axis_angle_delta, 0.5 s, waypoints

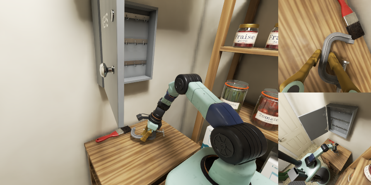R 449 -36 1021, 25 29 -92, 77 -64 1, 21. Camera -4 343 1519, 75 -55 -38, -57 -82 5

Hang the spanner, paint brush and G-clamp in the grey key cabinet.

position: -0.5 2.3 18.6; rotation: 0.07 -0.62 -0.78 24.0; gripper: 0.0
